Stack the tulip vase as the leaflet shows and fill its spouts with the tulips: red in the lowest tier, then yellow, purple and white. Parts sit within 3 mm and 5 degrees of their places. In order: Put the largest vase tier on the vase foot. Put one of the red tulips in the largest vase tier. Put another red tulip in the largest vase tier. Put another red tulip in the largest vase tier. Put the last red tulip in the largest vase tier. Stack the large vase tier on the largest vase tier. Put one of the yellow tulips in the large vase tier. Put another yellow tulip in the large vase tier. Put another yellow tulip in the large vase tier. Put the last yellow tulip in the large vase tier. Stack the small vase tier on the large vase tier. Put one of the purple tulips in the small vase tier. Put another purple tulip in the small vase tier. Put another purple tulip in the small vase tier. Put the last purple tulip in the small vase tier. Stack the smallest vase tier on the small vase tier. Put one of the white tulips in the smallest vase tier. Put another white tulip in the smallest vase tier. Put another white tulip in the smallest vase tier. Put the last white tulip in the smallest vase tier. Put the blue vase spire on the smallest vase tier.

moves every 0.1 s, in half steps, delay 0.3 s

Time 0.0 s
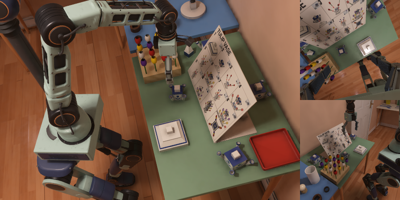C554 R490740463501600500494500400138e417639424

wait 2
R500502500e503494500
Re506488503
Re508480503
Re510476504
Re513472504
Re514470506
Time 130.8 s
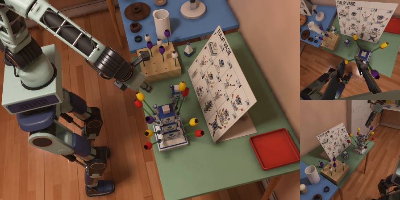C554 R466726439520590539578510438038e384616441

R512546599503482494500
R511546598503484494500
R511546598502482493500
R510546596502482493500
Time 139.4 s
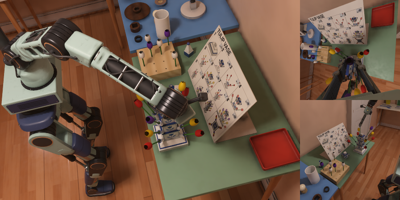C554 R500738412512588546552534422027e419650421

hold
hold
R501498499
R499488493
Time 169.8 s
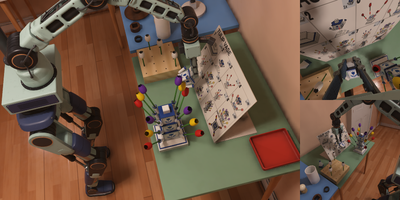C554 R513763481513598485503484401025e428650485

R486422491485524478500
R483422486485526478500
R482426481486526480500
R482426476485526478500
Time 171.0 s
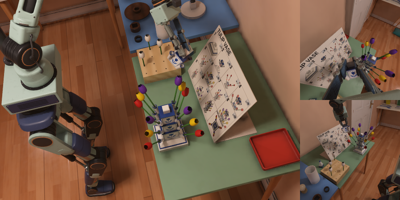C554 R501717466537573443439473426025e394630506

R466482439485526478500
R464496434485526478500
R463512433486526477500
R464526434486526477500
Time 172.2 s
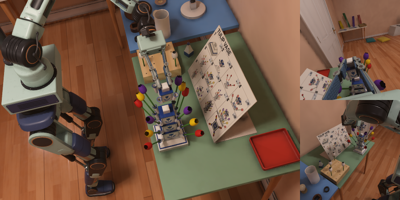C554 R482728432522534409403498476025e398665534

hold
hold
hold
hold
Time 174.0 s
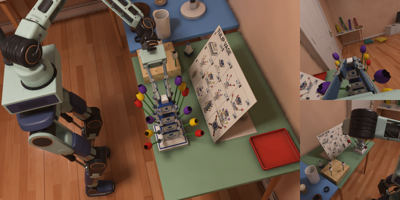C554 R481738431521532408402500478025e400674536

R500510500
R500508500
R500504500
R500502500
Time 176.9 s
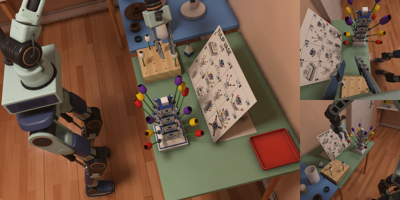C554 R487745492516591462412495453039e400637511

R514554561538490513500
R513554557535490513500
R512552547527492510500
R508546537520494506500
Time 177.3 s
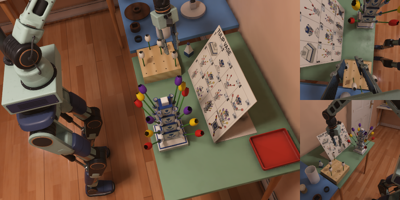C554 R491758509506599490416500445039e411641504

R502528520
R501512507
hold
hold
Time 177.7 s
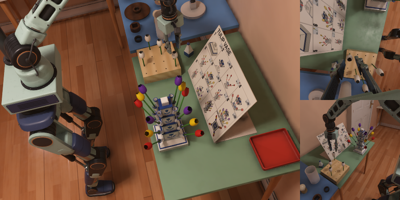C554 R492766515502600501418502442039e419647500

hold
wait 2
R500516500501500501500
R499534501
R501550501500502500500
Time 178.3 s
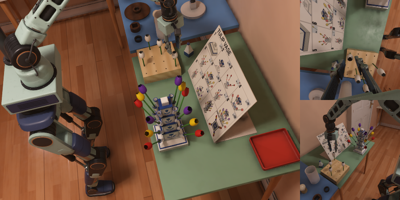C554 R492766515502600502418503442039e419647500

R501554501
R501538501
R500518500
hold
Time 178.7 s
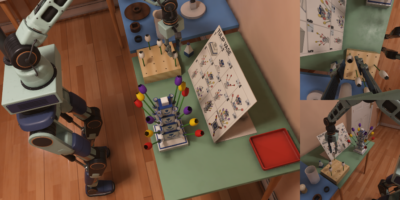C554 R492774515502600502418502443039e422652501

hold
R500500500500500500484
hold
hold
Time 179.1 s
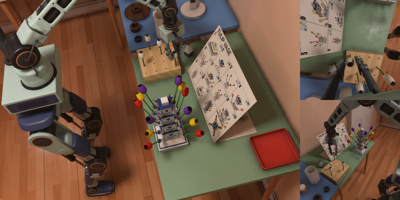C554 R492777515502600502418503443039e423653501

hold
R499498499
R499486499
R500468500500500500494
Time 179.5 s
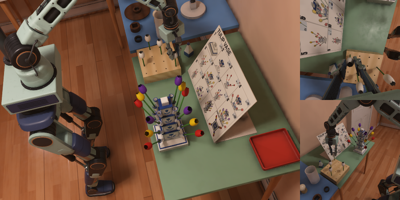C554 R492777515502600502418503443027e423653501

R500444500
R499426499
R496424487500498500500
R491426470
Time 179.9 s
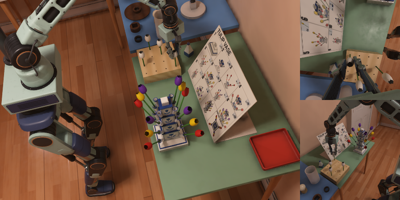C554 R492771515502600502418503443027e420649500

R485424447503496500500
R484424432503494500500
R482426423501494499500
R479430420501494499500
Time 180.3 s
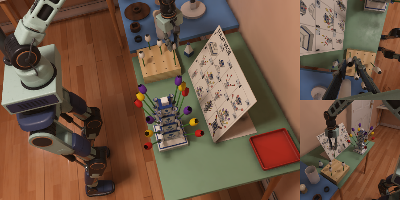C554 R490754509503600503419504442027e414638495

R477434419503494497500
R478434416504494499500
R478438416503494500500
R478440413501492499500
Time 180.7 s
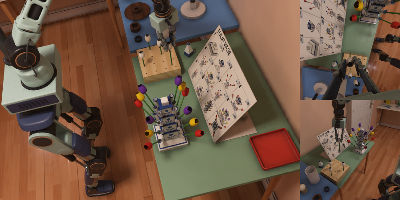C554 R486739492505600505422508438027e405626484

R479442412503492497500
R478444410503492497500
R479446409503490497500
R478450410503490497500
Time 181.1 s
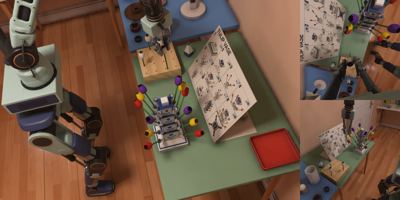C554 R481727476507599508425510434027e396619473

R478448408504490496500
R478448408504490496500
R479450409503492497500
R482456406503492497500
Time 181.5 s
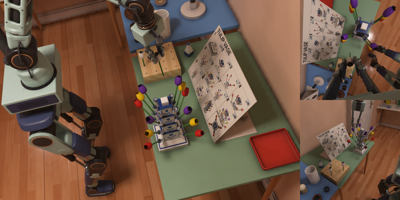C554 R476715456509599511430514430027e389615465

R485466401506490497500
R488480398506490497500
R493500395504488496500
R500518402503490494500
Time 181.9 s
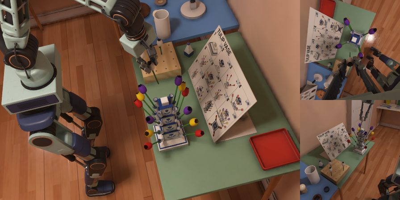C554 R471704433511598516437519425027e387614458

R504532424501492496500
R504536449500496497500
R502526473500498497500
R500512492
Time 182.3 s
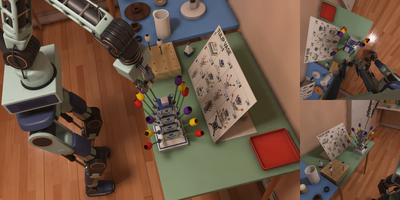C554 R471707412512597520443524421027e394618450

hold
hold
hold
hold
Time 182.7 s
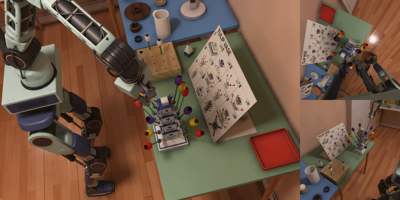C554 R471711409513597521444525421027e396619449

hold
R501510501499500501500
R501522504
R504532507
R504536507
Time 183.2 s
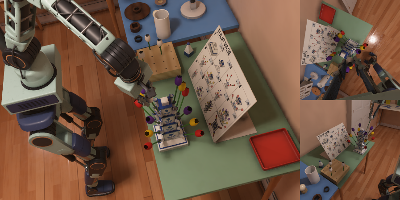C554 R471711409513597520444524421027e397619449

R504536507
R504534507
R504524504
R503512503
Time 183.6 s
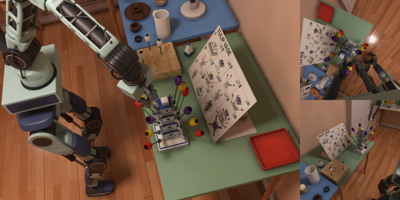C554 R472719411513597520444524421027e399620449

R501504501
hold
hold
hold
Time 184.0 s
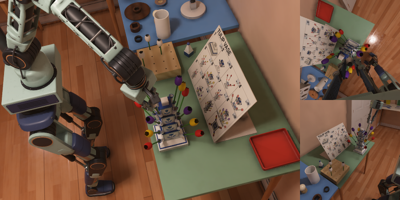C554 R472722411513597520444523420027e400621449

R499500499500500500516
hold
R500500500
hold
hold
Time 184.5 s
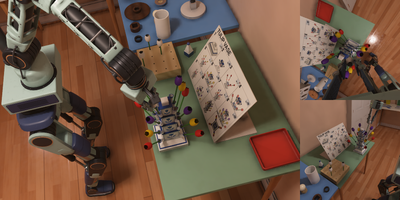C554 R472722411513597520444524420037e400621449

hold
R499492499
R496480496
R494462494
R492444497
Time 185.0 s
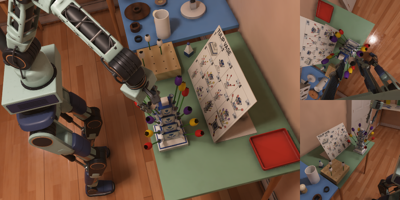C554 R472721411513597520444524420043e400621449

R490436518497500500500
R489440552494500500500
R490456582492498500495
R491482597492498500500
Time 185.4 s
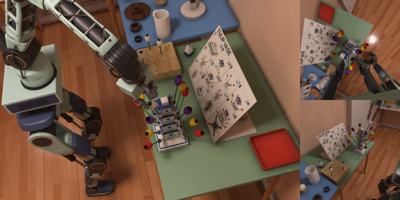C554 R470709413513597518444523420043e395618450

R495506602492500500500
R498524605494500500500
R500536600494500500500
R500544598494498500500
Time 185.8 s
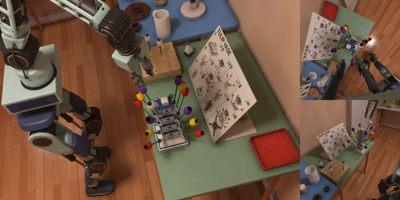C554 R469706432514598513445518419038e383612458

R501546596494498500500
R500548598496500499500
R501550596496500499500
R501550596494500500500
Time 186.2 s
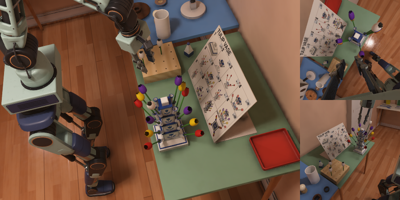C554 R469716456514599508445514418038e380611463

R501548593494500500500
R501548596494500497500
R501548593494498497500e522514546
R501548596493498498500
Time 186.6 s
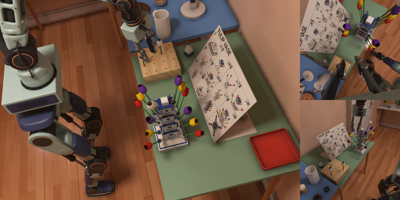C554 R470727477515599503445511417038e383613469

R501548596494500500500
R502548595496500499500
R501550593496500499500
R501550596496498499500
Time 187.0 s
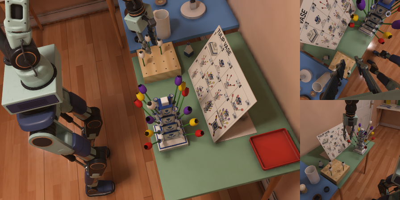C554 R470736495515599499446507416038e389617480

R502550595496498499500
R502554595496500499500
R503558592496500499500
R504560585
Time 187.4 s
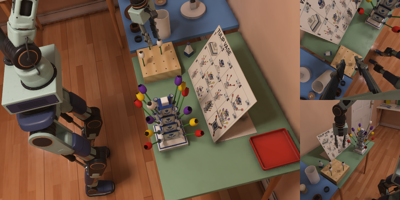C554 R471749518516599494446504416038e395624494

R506558572499498499500
R505550551
R504534530
R501516513
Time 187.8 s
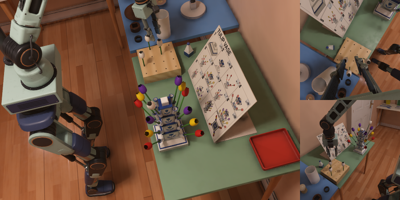C554 R471761535516598492446502416038e400635508

R501506504
hold
hold
hold
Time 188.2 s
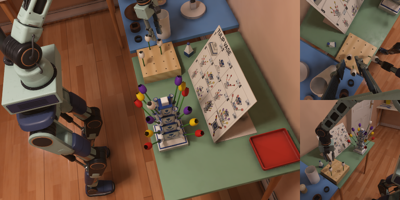C554 R472765538516598492446502416038e401639512

hold
hold
R504516501
R507536502499502499500
R510556499
